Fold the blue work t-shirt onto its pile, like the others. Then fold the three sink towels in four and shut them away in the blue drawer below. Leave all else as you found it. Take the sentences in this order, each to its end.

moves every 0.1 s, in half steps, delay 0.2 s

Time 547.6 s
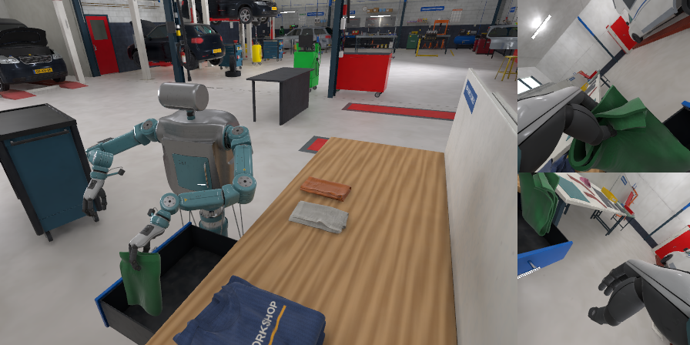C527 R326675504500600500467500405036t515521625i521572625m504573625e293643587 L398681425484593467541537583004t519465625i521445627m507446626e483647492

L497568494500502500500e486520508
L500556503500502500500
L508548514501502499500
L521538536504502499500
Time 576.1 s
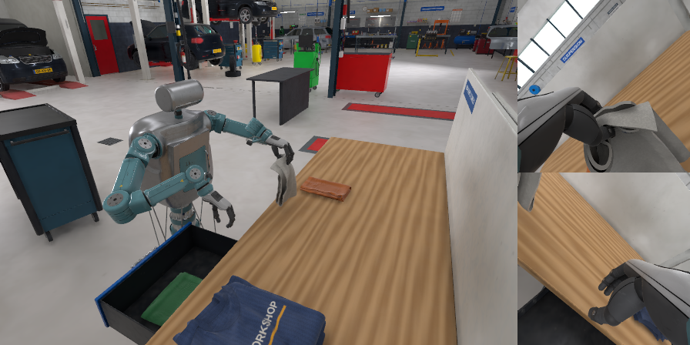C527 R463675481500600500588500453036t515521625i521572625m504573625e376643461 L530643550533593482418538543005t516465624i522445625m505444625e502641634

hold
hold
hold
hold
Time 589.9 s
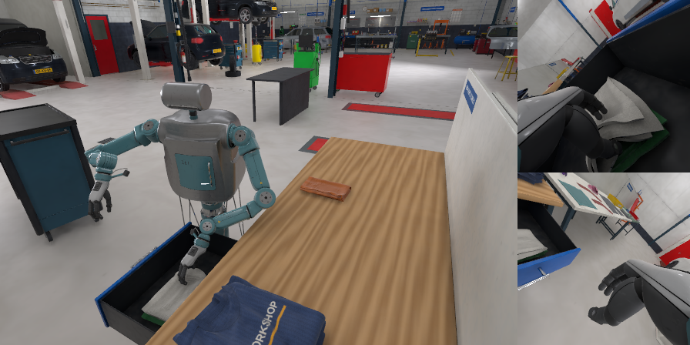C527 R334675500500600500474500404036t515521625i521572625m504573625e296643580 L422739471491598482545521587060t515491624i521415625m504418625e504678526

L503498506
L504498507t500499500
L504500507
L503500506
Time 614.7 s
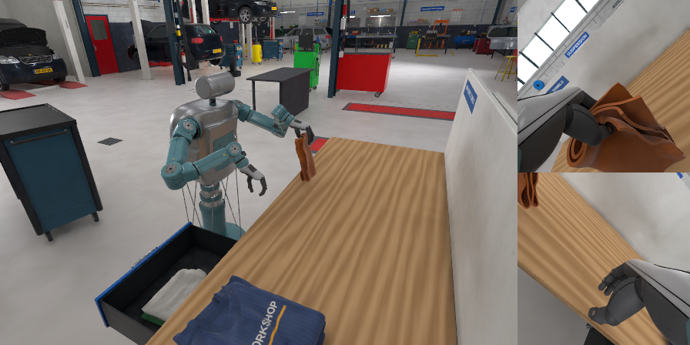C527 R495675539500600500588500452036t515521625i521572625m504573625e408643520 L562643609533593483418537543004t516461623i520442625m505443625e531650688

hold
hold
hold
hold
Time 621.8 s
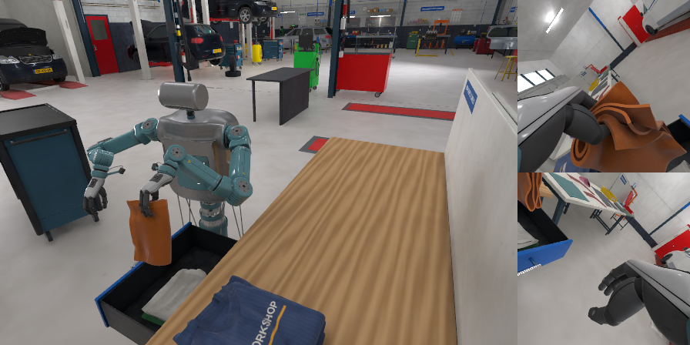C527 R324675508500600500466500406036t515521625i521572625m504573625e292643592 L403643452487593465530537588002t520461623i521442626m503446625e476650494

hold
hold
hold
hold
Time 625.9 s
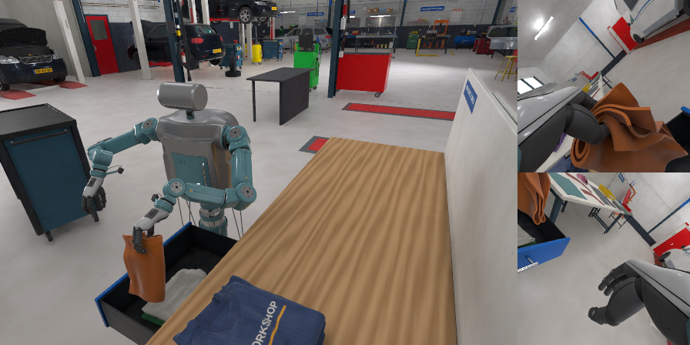C527 R323675509500600500465500406036t515521625i521572625m504573625e292643592 L402669432484593466540538584002t520461623i521442626m503446625e481659499

L496572493500502500500
L496566496500504500500
L499558499
L508548514501502499500
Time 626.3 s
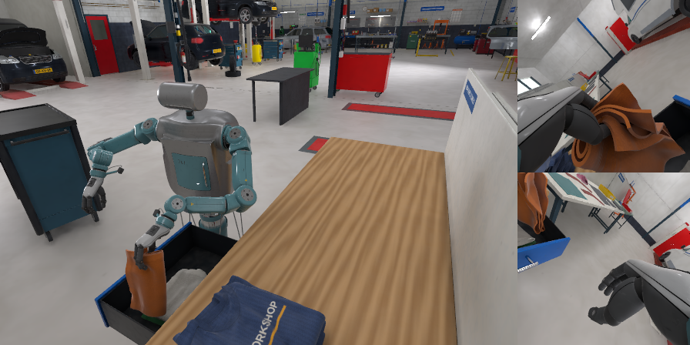C527 R323675509500600500465500406036t515521625i521572625m504573625e292643592 L400684430483593467542537583002t520461623i521442626m504446625e481664502

L518538533
L527532551504500499500
L531532559506500497500
L531532559506500497500
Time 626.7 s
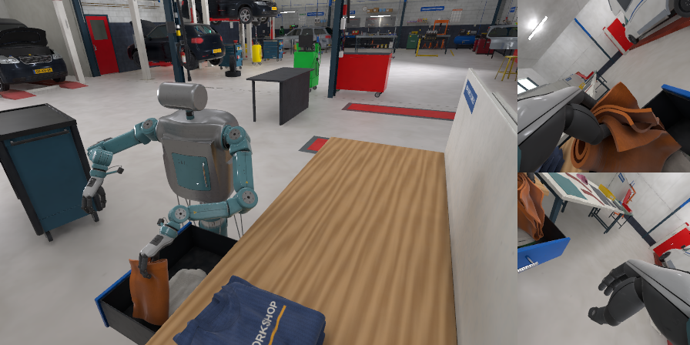C527 R323675509500600500465500406036t515521625i521572625m504573625e292643592 L403694435484593468543536583002t520461623i521442626m504446625e486668507

L529534556506500497500e539514526
L526536553506500497500e536512523
L526538550506500497500e532512525
L525540549506500497500
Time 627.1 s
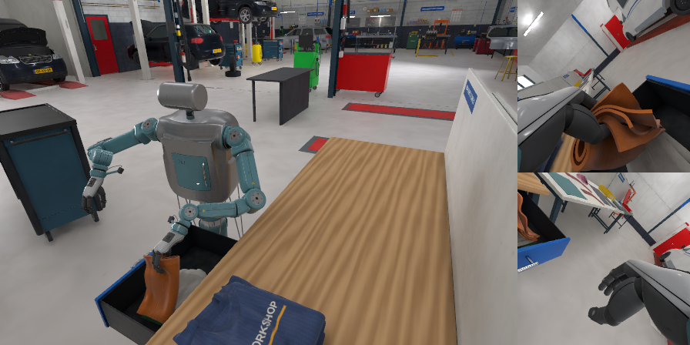C527 R323675509500600500465500406036t515521625i521572625m504573625e292643592 L409701447485595471544532584002t520461623i521442626m504446625e494672513

L523542547506500497500
L525546546506500497500
L523546544506500497500
L520548541507500496500
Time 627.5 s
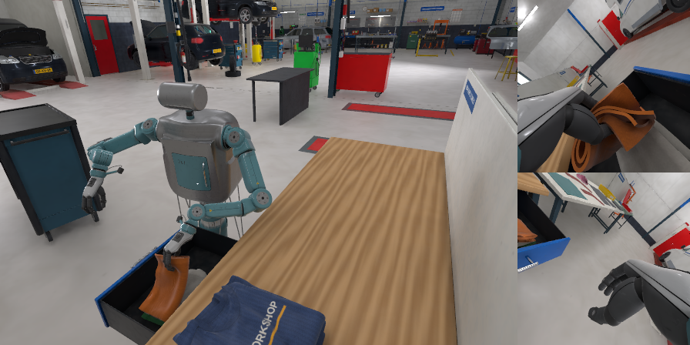C527 R323675509500600500465500406036t515521625i521572625m504573625e292643592 L415710457487596475544528585002t520461623i521442625m504446625e500675519

L518550539507500496500
L516550531506500497500
L515548527506500497500
L511538520
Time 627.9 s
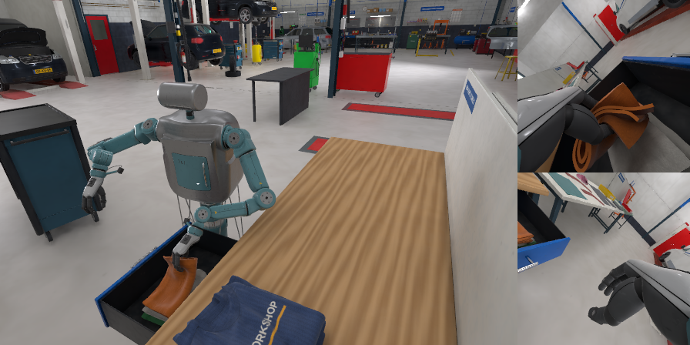C527 R323675509500600500465500406036t515521625i521572625m504573625e292643592 L419721466489597479545524586002t520461623i521442625m504446625e504678525

L507528513504500499500
L503514506
L500504503
hold
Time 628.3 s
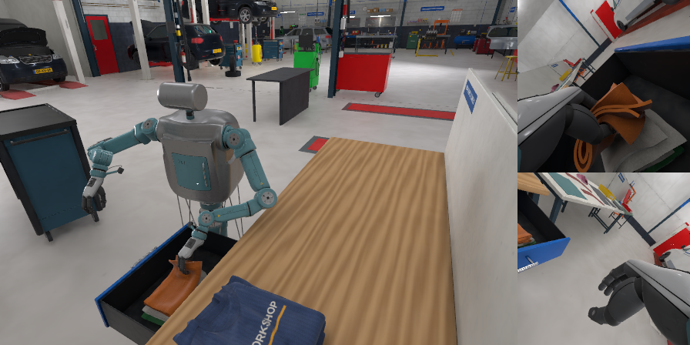C527 R323675509500600500465500406036t515521625i521572625m504573625e292643592 L421728470490598482545521587002t520461623i521442625m504446625e505679528

hold
hold
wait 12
L500506500496500501500
L501514501494500503500e503502509
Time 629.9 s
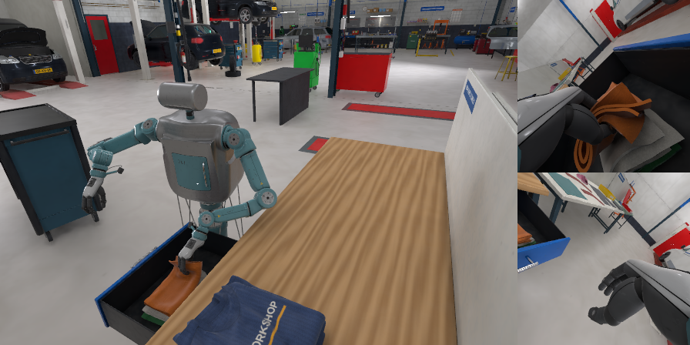C527 R323675509500600500465500406036t515521625i521572625m504573625e292643592 L421728470490598482545520587002t520461623i521442625m504446625e505679528

L503518503493500504500e504504510
L501518501493500504500
L500518503493500504500
L501516501494500503500
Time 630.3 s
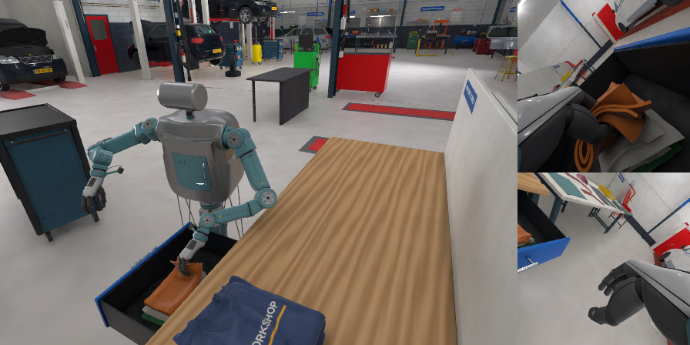C527 R323675509500600500465500406036t515521625i521572625m504573625e292643592 L421731470488597477544525586002t520461623i521442625m504446625e505680530

L501510501496502501500
L500504500
hold
hold
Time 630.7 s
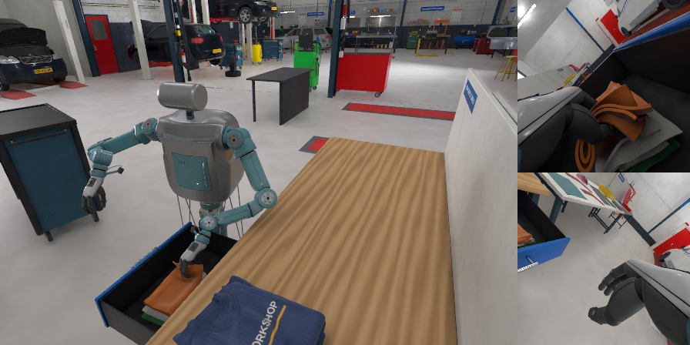C527 R323675509500600500465500406036t515521625i521572625m504573625e292643592 L421733470486596474545530584002t520461623i521442625m504446625e505681532

hold
L501500501
L503500506t499474488i499518492m500504496
L503500506t496500499i500497499m500488500
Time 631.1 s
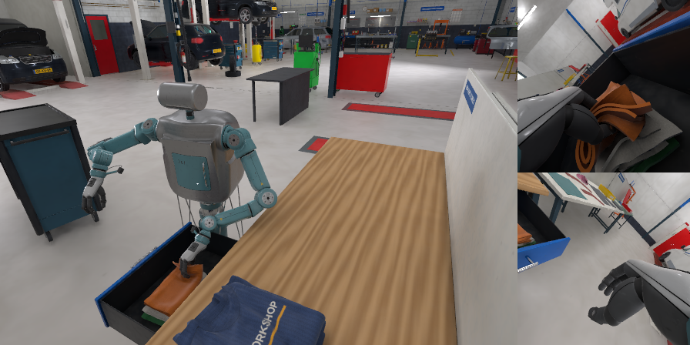C527 R323675509500600500465500406036t515521625i521572625m504573625e292643592 L421734470486596474545529584002t520461623i521442625m504446625e505681532

L503498506t495524501i500479500m500476501
L503498506t495529501i500476500
L503498506t496530500i500477499m500480500
L504500504t498514499i500490499m500490499
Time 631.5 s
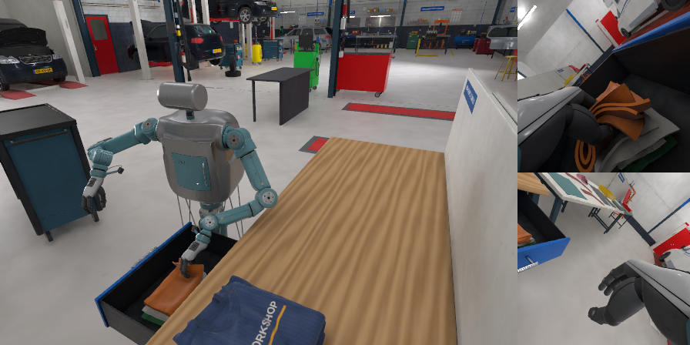C527 R323675509500600500465500406036t515521625i521572625m504573625e292643592 L422733471486596474545529585025t517471624i521431626m504431625e506681533

L504500504t500503500i500498500m500495500
L503498506i500502500
L501498507
L501498507
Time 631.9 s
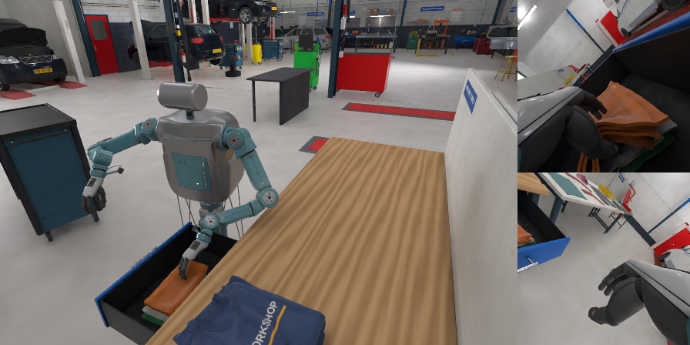C527 R323675509500600500465500406036t515521625i521572625m504573625e292643592 L423733472486596474545529585059t515491624i521416625m504417625e507681534

L503500506
L504500504
L503498506
L501498504
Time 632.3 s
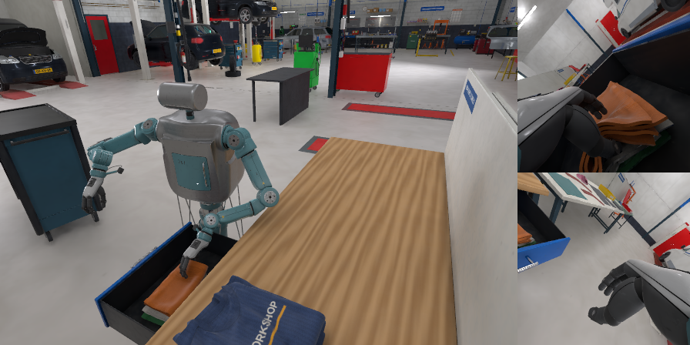C527 R323675509500600500465500406036t515521625i521572625m504573625e292643592 L423733474486596474545529585057t515489625i521418625m504417626e508681534

L501500501
hold
hold
hold
hold
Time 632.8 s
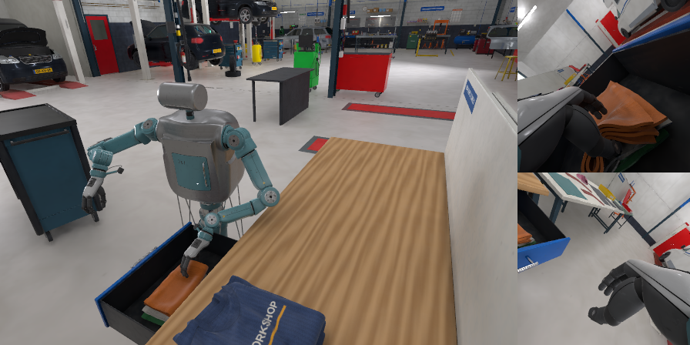C527 R323675509500600500465500406036t515521625i521572625m504573625e292643592 L424733474486596474545529585057t515489625i521418625m504417626e508681535

hold
L503500506503498497500
L505498511507498496500
L510494521511500495500
L514490529514500492500
L512482524516500490500
L508472514516500493500
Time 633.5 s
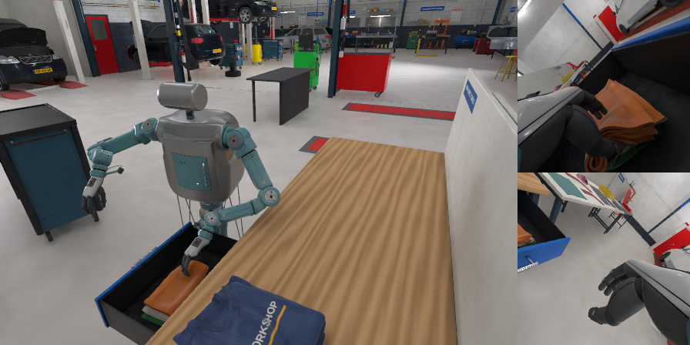C527 R323675509500600500465500406036t515521625i521572625m504573625e292643592 L425732478490597480545523586057t515489625i521418625m504417626e510679534

L503458506514500495500
L500446500511500495500
L499442496509498494500e496482467
L497442494507498496500e494482467
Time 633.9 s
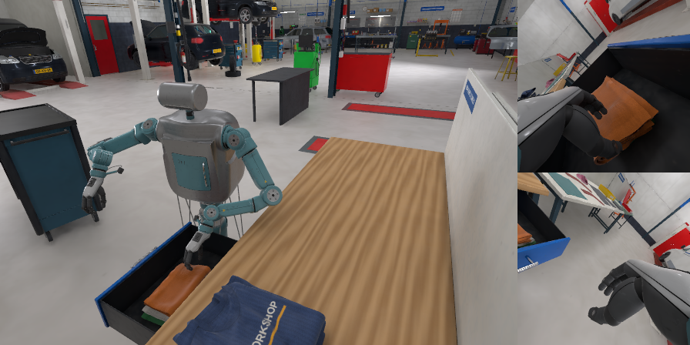C527 R323675509500600500465500406036t515521625i521572625m504573625e292643592 L427725481495599490546511588057t515489625i521418625m504417626e511676529

L493446490506498497500
L492448483504498499500
L488450479504496499500
L488450476504496499500
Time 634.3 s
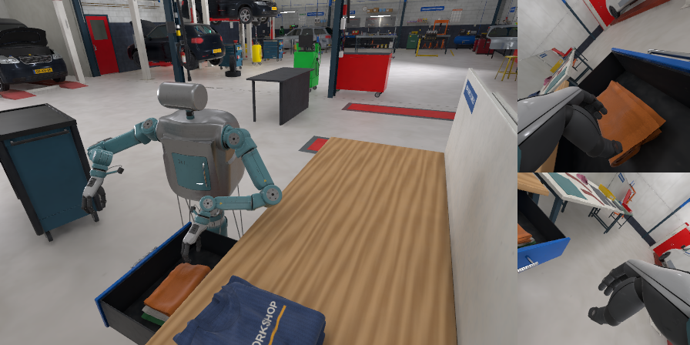C527 R323675509500600500465500406036t515521625i521572625m504573625e292643592 L426713480498600495545506589057t515489625i521418625m504417626e509673523

L488450479503496497500
L489450480
L488448481501498499500
L485450484503498500500
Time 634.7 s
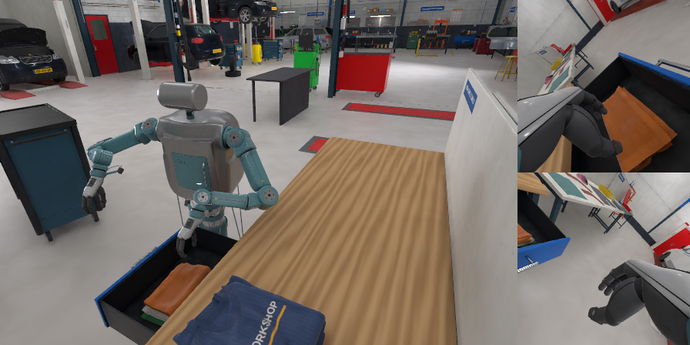C527 R323675509500600500465500406036t515521625i521572625m504573625e292643592 L424703475499600497542503591057t515489625i521418625m504417626e503672517

L483450486503498500500
L483450486501498499500
L485454487501498499500
L487460490501498499500
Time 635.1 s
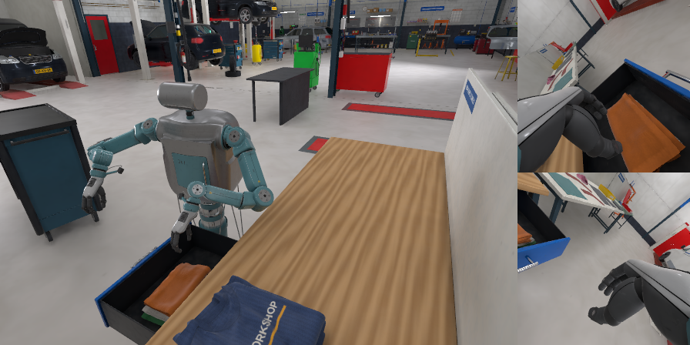C527 R323675509500600500465500406036t515521625i521572625m504573625e292643592 L421692472499600499541502591057t515489625i521418625m504417626e497669511

L489468491501498499500
L492476494
L494486497
hold
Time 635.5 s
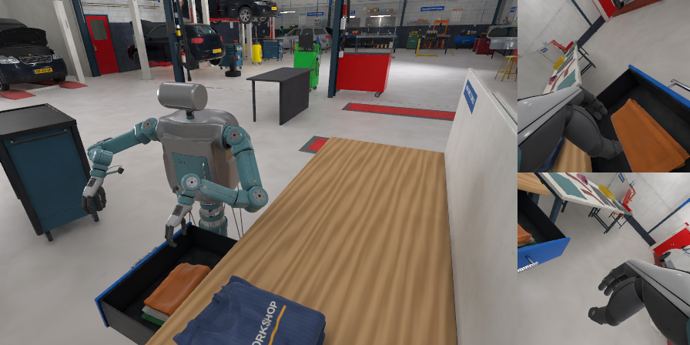C527 R323675509500600500465500406036t515521625i521572625m504573625e292643592 L418684470500600500540500592057t515489625i521418625m504417626e492667507

hold
hold
L487502507500498500500t500495500i500506501m500506500e490498496
L471502514t500489500i500511501m500512500
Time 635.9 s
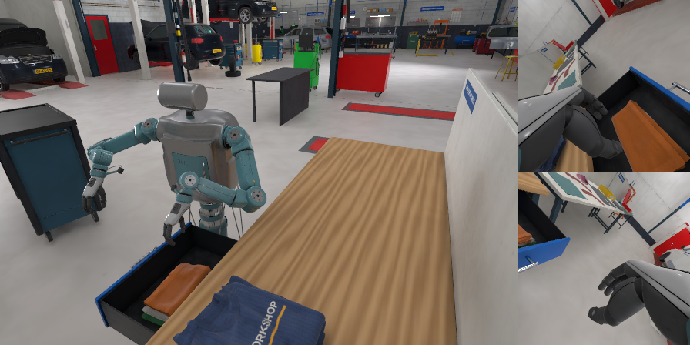C527 R323675509500600500465500406036t515521625i521572625m504573625e292643592 L418683470500600500540500592057t515489625i521418625m504417626e492666507

L452502522499496499500t500489500i500512501m500513500
L440504527496494499500t500489500i500513500m500513500
L436506531496494499500t500489500i500514500m500513500
L437508530496496499500t500490500m500512500
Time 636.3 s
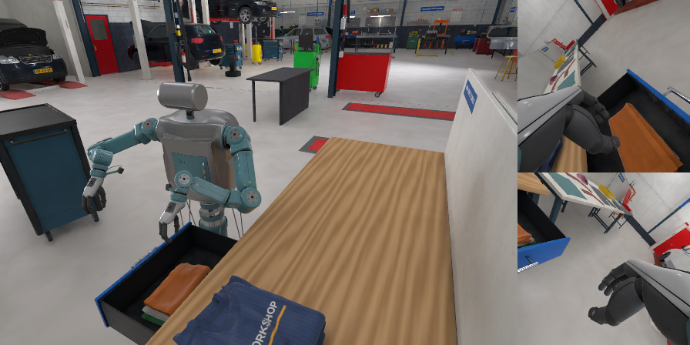C527 R323675509500600500465500406036t515521625i521572625m504573625e292643592 L409683474501600498537501593033t515478625i521430626m504430626e483667506

L440512530497496497500t500489499i500508499m500506499
L441514529497494497500t500497499i500505499
L443514527496494499500t501486495i500512496m500506497
L444514526496496499500t500498500i500501500m500502500
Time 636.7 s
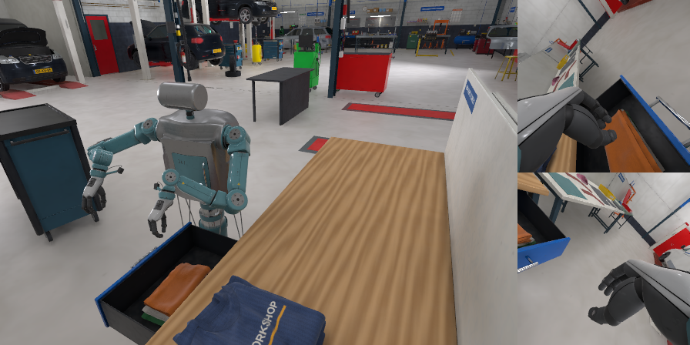C527 R323675509500600500465500406036t515521625i521572625m504573625e292643592 L396686480503600496533503594011t516467624i521442625m504441625e469669507

L447516526496496499500e449498510
L449518527496494499500t499503502e450498512
L449524527496492499500t500494498i500504498m500502499
L447530526496490496500t502482493i499513495m500507497
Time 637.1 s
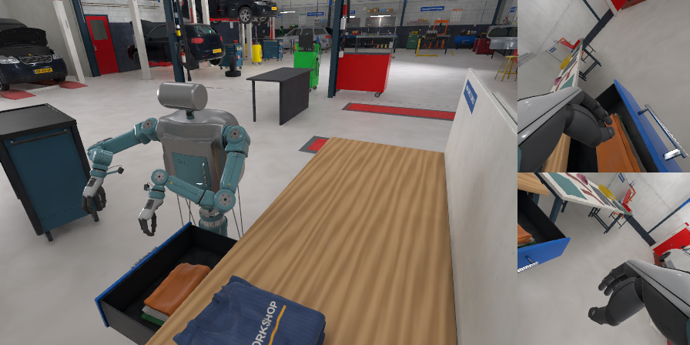C527 R323675509500600500465500406036t515521625i521572625m504573625e292643592 L385689486505600493530505595006t515465624i521443625m504443625e458669509

L449538525496490496500t500499500i500501500m500501500e449498522
L450542526494492497500t501495499i500502500m500501500e453488512
L454548525494492497500t500506503i501495502m500495502e457480505
L457552522496490499500e457476505
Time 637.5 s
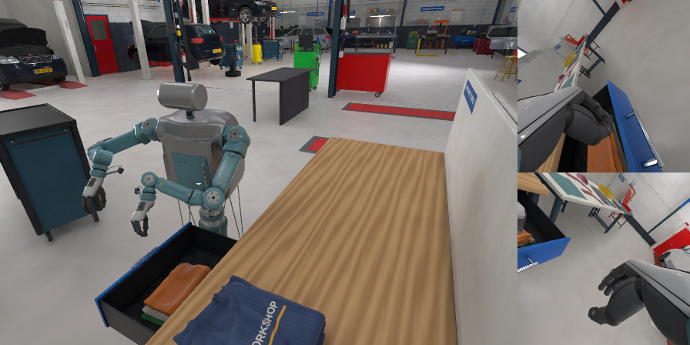C527 R323675509500600500465500406036t515521625i521572625m504573625e292643592 L374697491509599490523508597000t515459622i521447624m504446624e446668514

L464554518496490499500e460478508
L471554514497492497500e463480508
L477558511e470484507
L480562508e477494514
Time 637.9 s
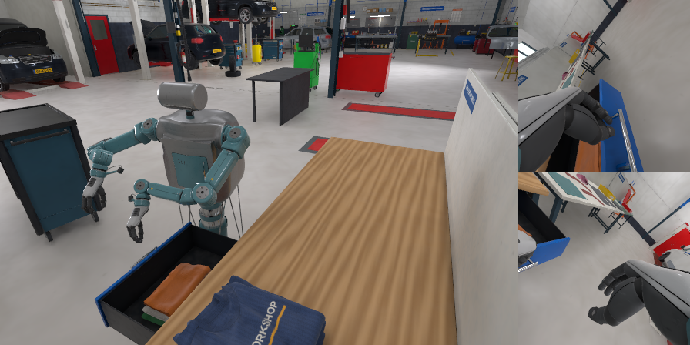C527 R323675509500600500465500406036t515521625i521572625m504573625e292643592 L366708495512599488517510598005t515463624i521443626m504443625e438664515

L484564507e483506522
L490564507e487514527
L497560503
L501554499
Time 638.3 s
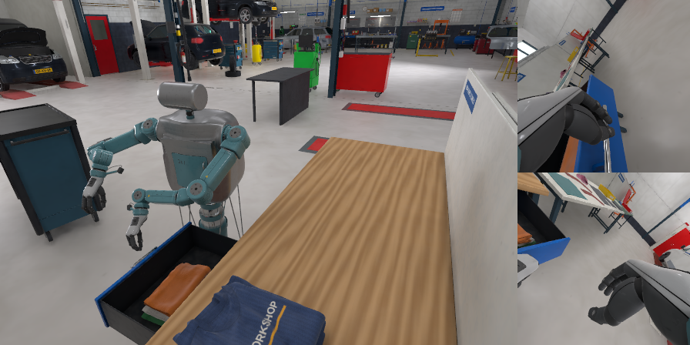C527 R323675509500600500465500406036t515521625i521572625m504573625e292643592 L363722496512599488516510598006t515463624i521443626m504443625e433664519

L506542497
L507528499
L504514499
hold
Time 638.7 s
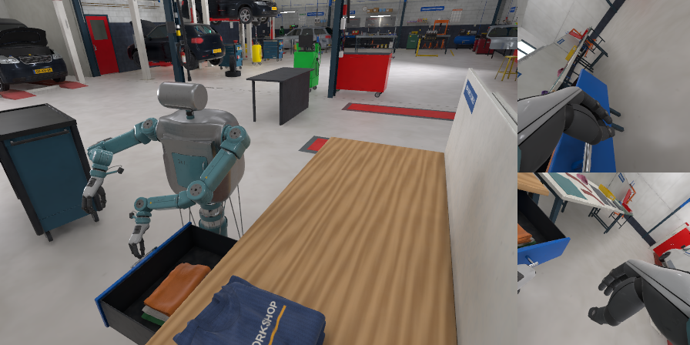C527 R323675509500600500465500406036t515521625i521572625m504573625e292643592 L364731496512599488516510598006t515463624i521443626m504443625e433667523

hold
L500500500
hold
L504500499
L511500495499498501500
L520500489497496500500
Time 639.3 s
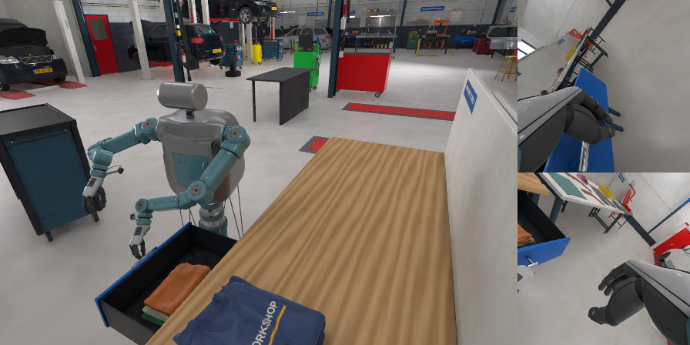C527 R323675509500600500465500406036t515521625i521572625m504573625e292643592 L364731496512599488516510598006t515463624i521443626m504443625e434667523

L529500484497496500500
L541502477496494499500
L553502471496492499500
L556502468496490499500
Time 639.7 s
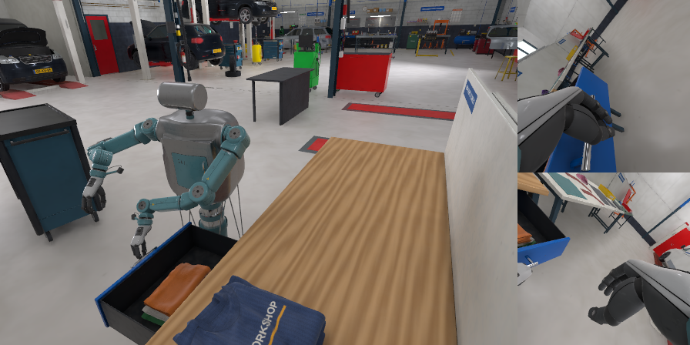C527 R322675509500600500465500406036t515521625i521572625m504573625e292643593 L366731495511599487516511598005t515463624i521443626m505444625e437668520

L553500471496490499500m498497501
L551500473496490499500
L551500473494490500500
L553500471
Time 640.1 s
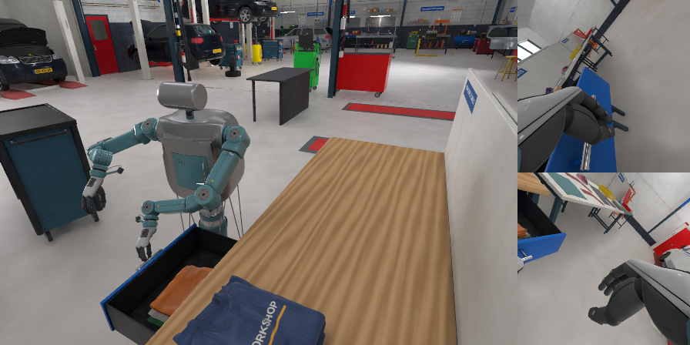C527 R323675509500600500465500406036t515521625i521572625m504573625e292643592 L374731490512598485514513598005t515463625i521443626m505444625e444670517

L553500471494490500500m498497502
L553500471
L553500471496490499500
L553500471494490500500m497497501
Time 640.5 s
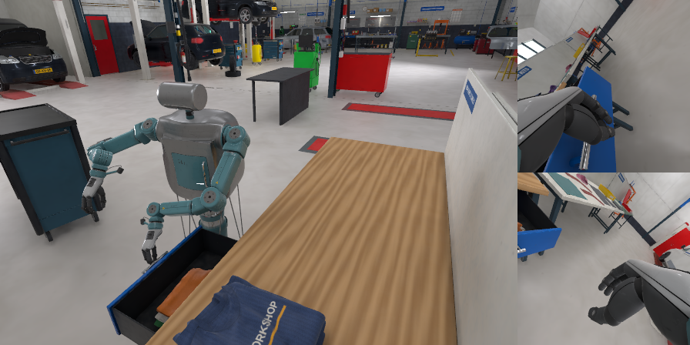C527 R323675509500600500465500406036t515521625i521572625m504573625e292643592 L382731486512598483511516598006t515463625i521443626m505443625e451671514

L553500471496490501500m497497500
L554500473496490501500e537498484
L554500473496488499500e536496485
L553500471496488499500e534498486
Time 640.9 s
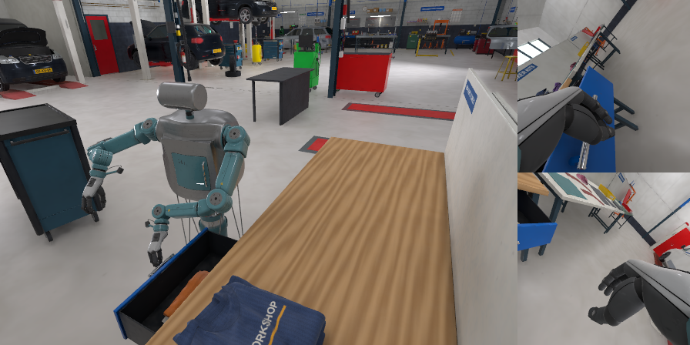C527 R323675509500600500465500406036t515521625i521572625m504573625e292643592 L389731482512597481508518598005t515463625i521443626m504443625e458671511

L551500473494490500500
L554500473494490500500
L554500473494490500500
L554500473496490499500m498496501
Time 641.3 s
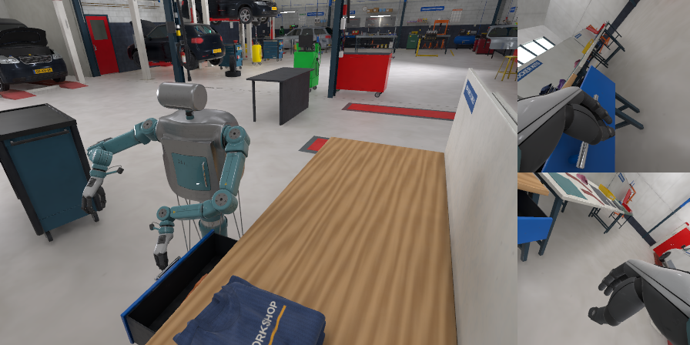C527 R323675509500600500465500406036t515521625i521572625m504573625e292643592 L397731478513597479505521598005t515463625i521443626m504444625e464671509

L553500474496490499500
L554500473494488500500m498495502
L554500473494488500500
L554500473494490500500e534492492
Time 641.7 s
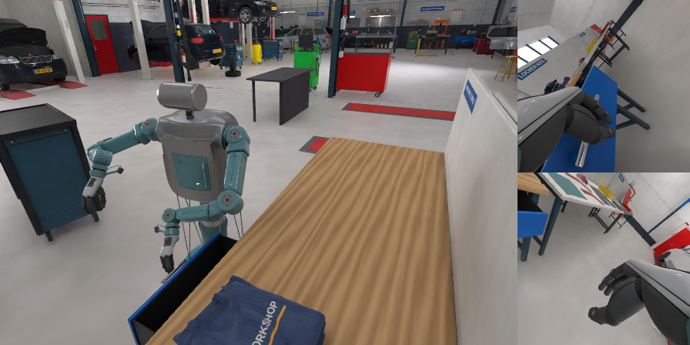C527 R323675509500600500465500406036t515521625i521572625m504573625e292643592 L404731474513596477502523597005t515463625i521443626m504444625e470671508

L554500473494490500500e533490491
L554500473494490500500
L554500473496490499500m498495502
L554500473496490499500
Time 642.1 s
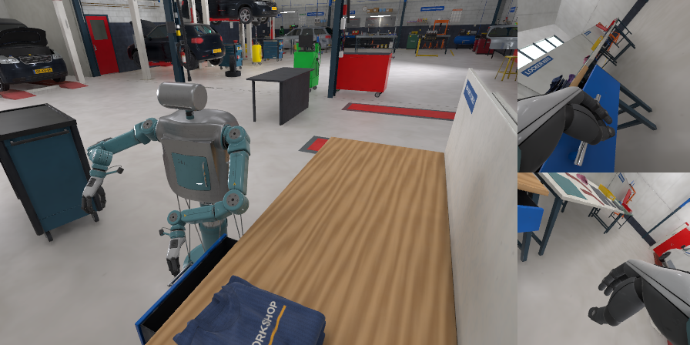C527 R323675509500600500465500406036t515521625i521572625m504573625e292643592 L412731470514596474498526596005t515463625i521443626m504443625e476669507

L553500474494490500500m498494502
L554500473494488500500m498494501
L556500474494488500500
L556500474494490500500
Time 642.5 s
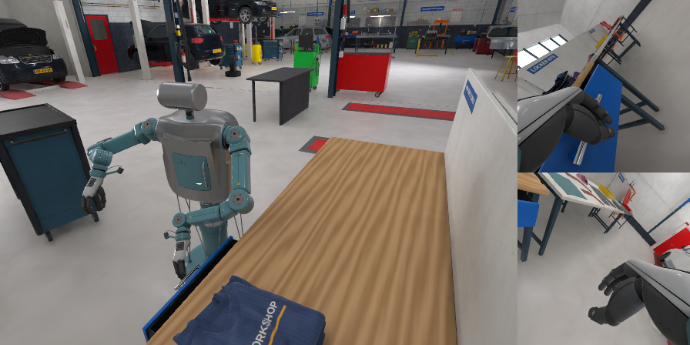C527 R323675509500600500465500406036t515521625i521572625m504573625e292643592 L420731465515595472495529596005t515463625i521443626m504443626e482669506

L556500474494490500500
L553500474496490499500m498493502e527488496
L551500475496490499500e526488495
L544500480496492499500
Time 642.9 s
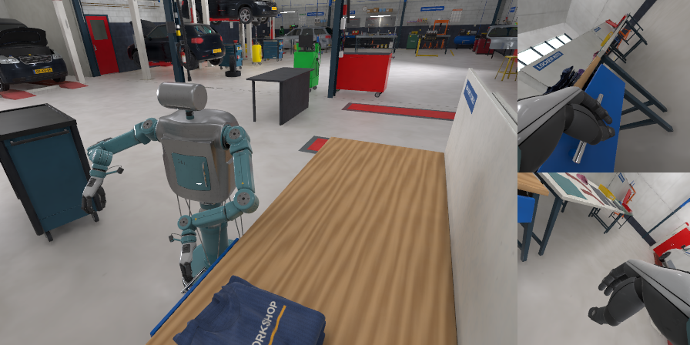C527 R323675509500600500465500406036t515521625i521572625m504573625e292643592 L427731461516594470492532594005t515463625i521443626m504444625e487668506

L539500482496492499500m498492503
L530500488
hold
L519498493
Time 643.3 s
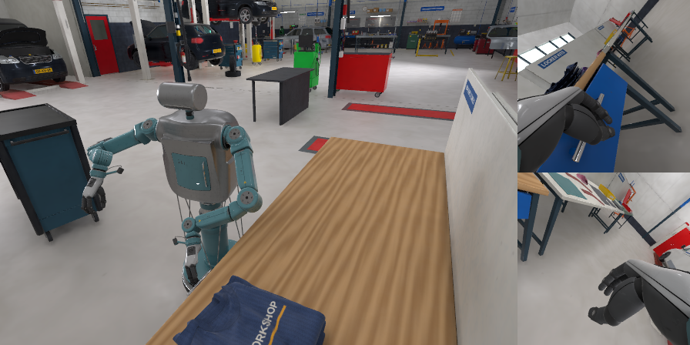C527 R323675509500600500465500406036t515521625i521572625m504573625e292643592 L433731458518593468490534594006t515463625i521443626m504443625e489667506

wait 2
L520500492
L521500490
L526500489
L527500488
